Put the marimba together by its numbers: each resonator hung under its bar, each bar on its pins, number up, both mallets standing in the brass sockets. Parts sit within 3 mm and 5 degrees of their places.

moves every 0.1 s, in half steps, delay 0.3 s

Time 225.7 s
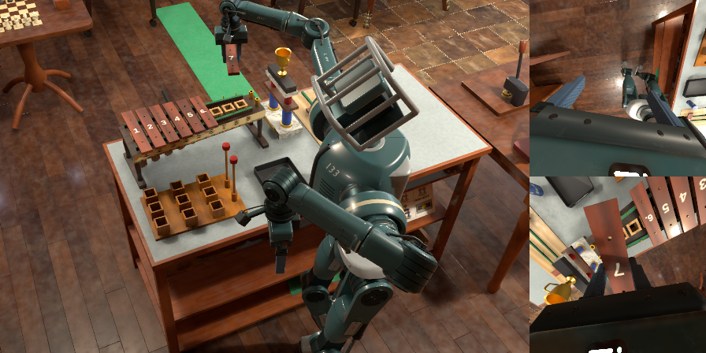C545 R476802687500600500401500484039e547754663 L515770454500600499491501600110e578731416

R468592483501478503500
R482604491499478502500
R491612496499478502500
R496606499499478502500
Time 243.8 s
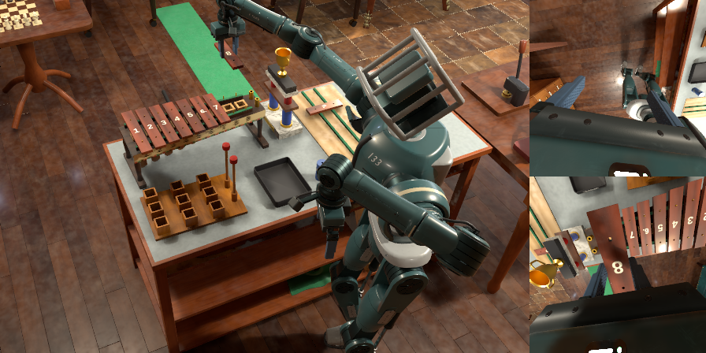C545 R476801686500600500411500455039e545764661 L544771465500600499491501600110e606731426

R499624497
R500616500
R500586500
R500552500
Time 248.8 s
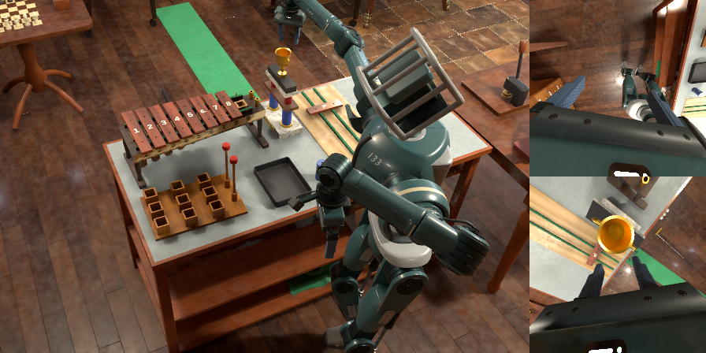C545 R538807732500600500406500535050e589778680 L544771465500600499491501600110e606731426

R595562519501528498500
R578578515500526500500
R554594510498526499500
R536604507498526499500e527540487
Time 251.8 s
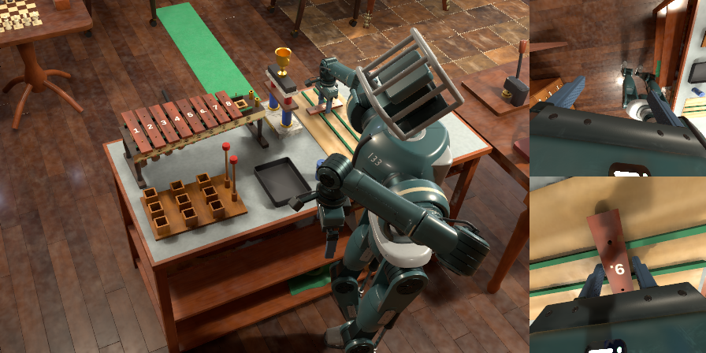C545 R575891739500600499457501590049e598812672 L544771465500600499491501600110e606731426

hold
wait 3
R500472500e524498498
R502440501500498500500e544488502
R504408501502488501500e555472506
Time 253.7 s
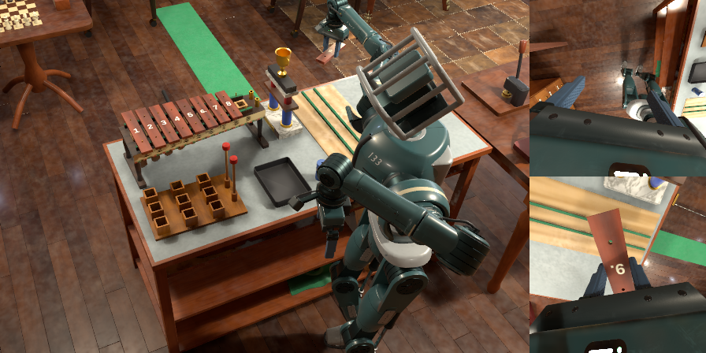C545 R573817738500600500417500555039e612783677 L544771465500600499491501600110e606731426

R393472483500474500500e414488506
R382486479501472498500
R378496473500470500500
R379500464500470500500
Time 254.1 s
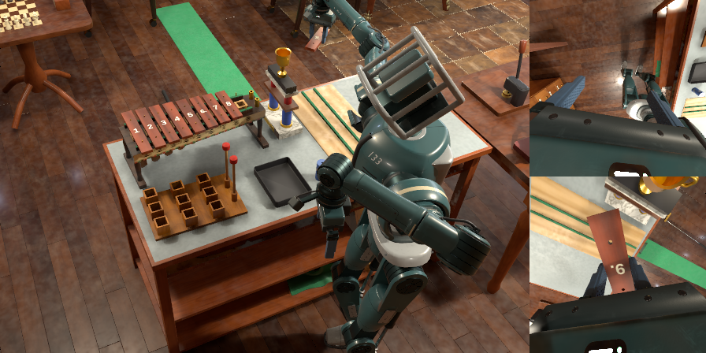C545 R553806735500600500408500538039e598776680 L544771465500600499491501600110e606731426

R383500453502470501500
R388498440502470501500
R394498430500470500500
R402498420499472502500
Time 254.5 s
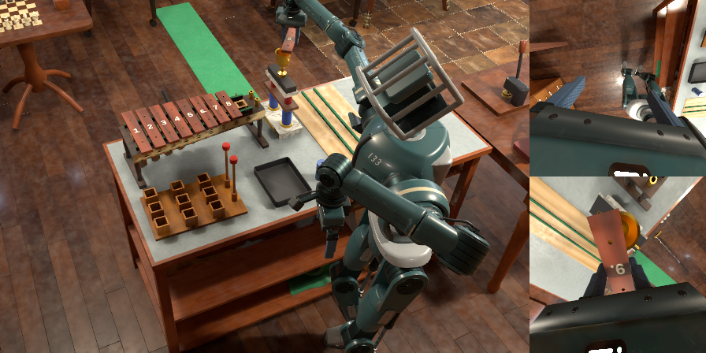C545 R526806727501600500401501516039e578775678 L544770465500600499491501600110e606731426

R411500415499472502500
R423510417500472500500
R431522422500474500500
R439540434500476500500
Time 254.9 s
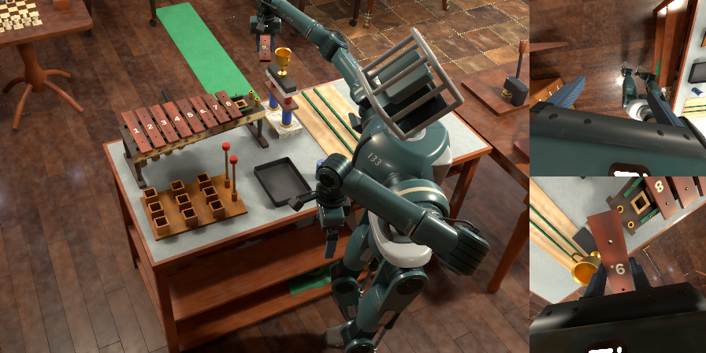C545 R502806708500600500400500491039e566776675 L544771465500600499491501600110e606731426

R450558447499478502500
R465576463499478502500
R477590476500476500500
R487602489500476500500
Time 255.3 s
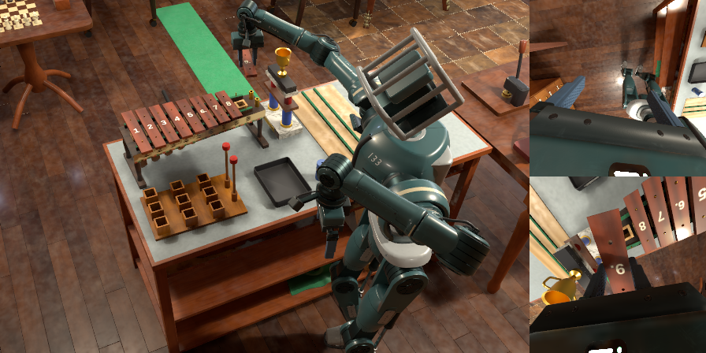C545 R489817694500600500404500473039e559779672 L544771465500600499491501600110e606731426

R494604498499476502500
R499580502499484502500
R502550501500494500500
R500522500500498500500
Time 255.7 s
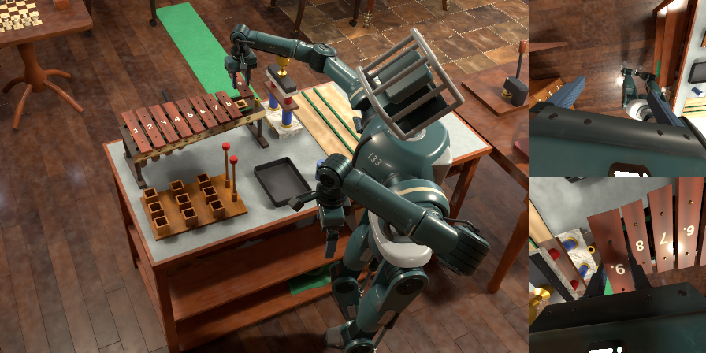C545 R487839692500600500410500456039e559785672 L544771465500600499491501600110e606731426

R500506500
hold
hold
hold
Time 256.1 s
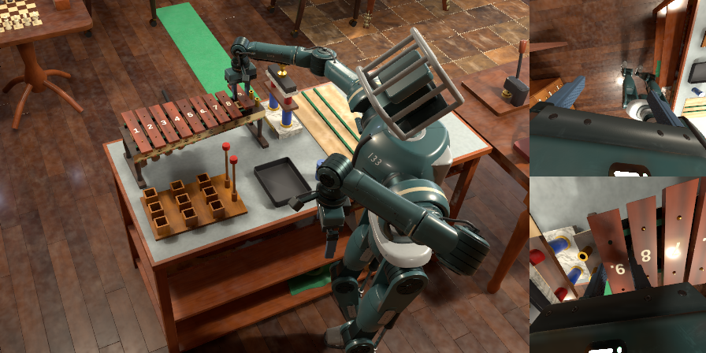C545 R487844692500600500411500454039e559787671 L544771465500600499491501600110e606731426

hold
R499504502
R499508502498500499500
R500512500
R500512500
R500512500
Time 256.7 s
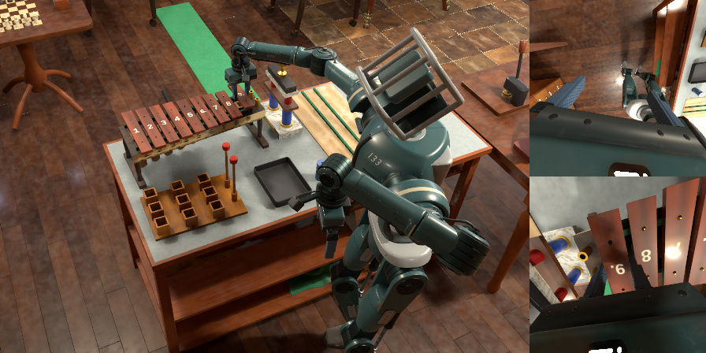C545 R487845692500600500411500454039e559788671 L544771465500600499491501600110e606731426

R500512500
R500514500
R502516501
R502514501
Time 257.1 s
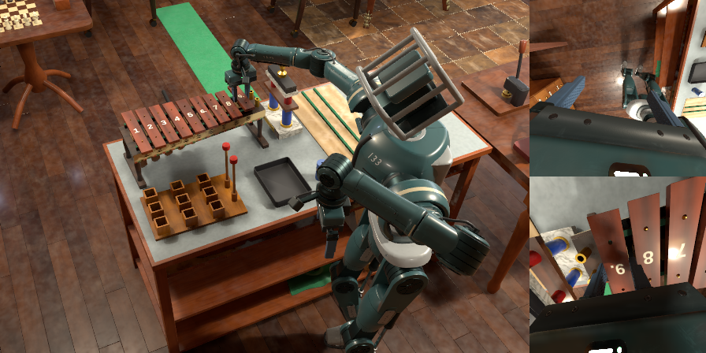C545 R487847692500600499411500454039e559788671 L544771465500600499491501600110e606731426

R500510500
hold
hold
hold
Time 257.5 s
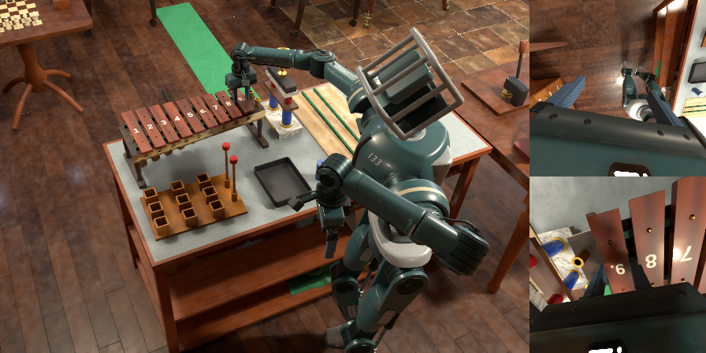C545 R487851692500600499411500454039e559789671 L544771465500600499491501600110e606731426

R500500500500500500510
R500500500500500500503
hold
hold
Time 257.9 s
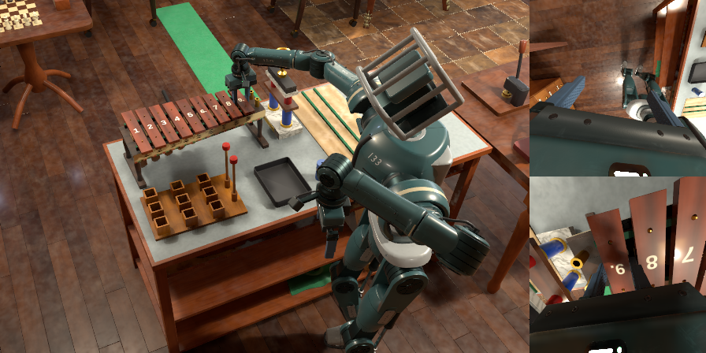C545 R487851692500600499411500454044e559789671 L544771465500600499491501600110e606731426

R500486500
R500460500
R501440498500504500500e504474506
R500430494501508498500
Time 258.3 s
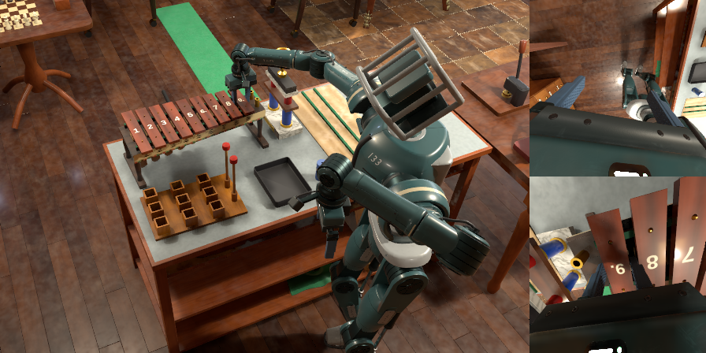C545 R487850692501600499411500454042e559789671 L544771465500600499491501600110e606731426

R498438476501520498508
R494462448500536500500
R491482428500546500500
R490492419500550500500
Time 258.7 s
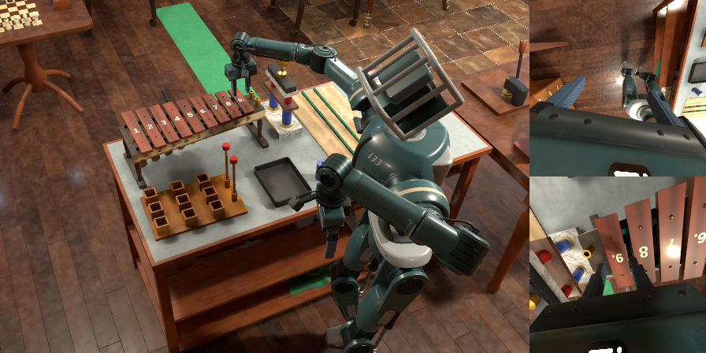C545 R487836690501600499408501462044e559784672 L544771465500600499491501600110e606731427

R489494417500552500500
R487494416498554499500
R487494416498554499500
R489494417500554500500
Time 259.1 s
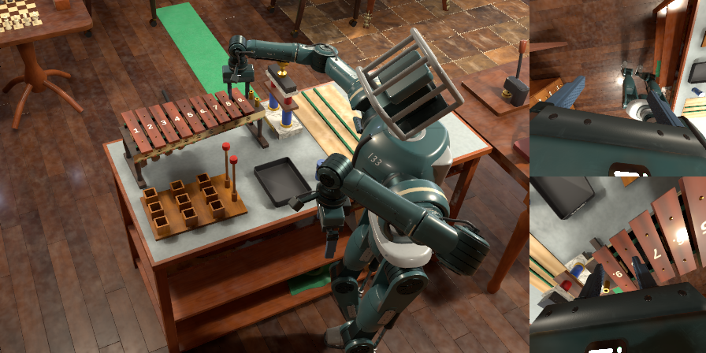C545 R485833673500600500400500498050e560784672 L544771465500600499491501600110e606731427

R491494417500552500500
R491494417500552500500
R489494417500554500500
R488494418500554500500
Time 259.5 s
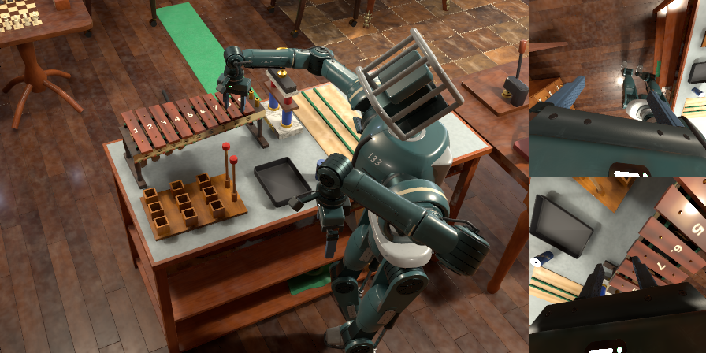C545 R482831652500600500409500542050e555786669 L544771465500600499491501600110e606731427

R488494418500554500500
R489496417500554500500
R489502421500550500500
R490512432500544500500
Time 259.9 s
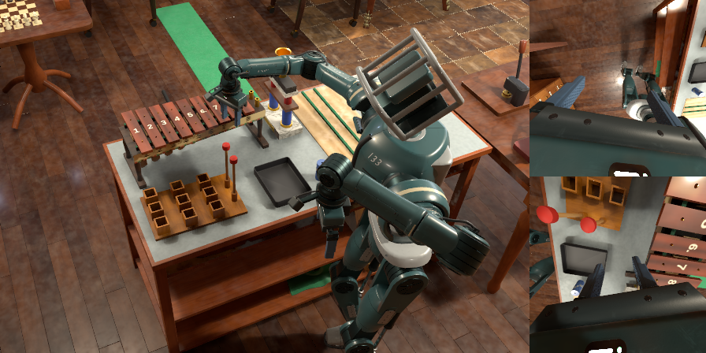C545 R479830636500600500430500572050e548788664 L544771465500600499491501600110e606731427

R494522453500534500500
R498530478500518500500
R500526496498506499500
hold
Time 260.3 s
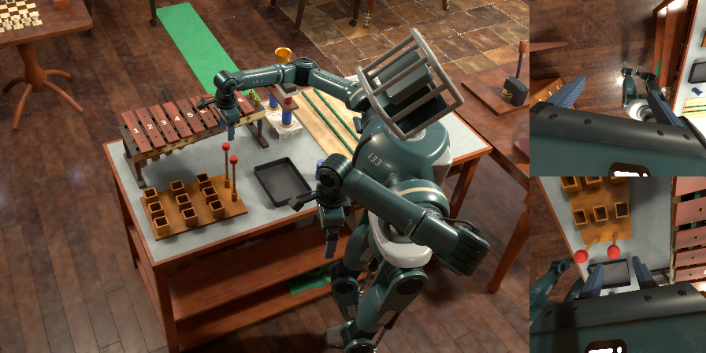C545 R477833620500600500459500591050e541790658 L544771465500600499491501600110e606731427

R500502500500500500500
hold
hold
hold
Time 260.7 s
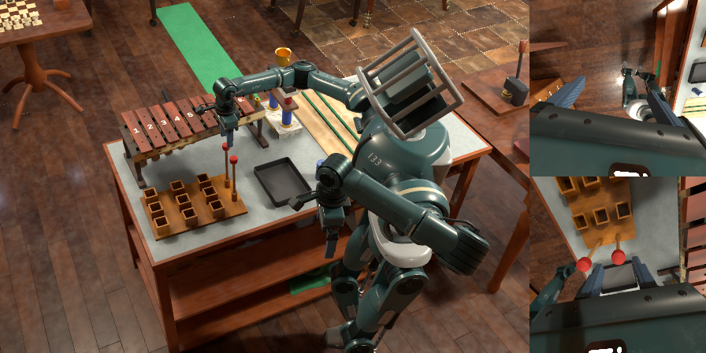C545 R477836620500600500461500592050e541792658 L544771465500600499491501600110e606731427

R496534500
R493566502500502500500
R497568501
R499552502
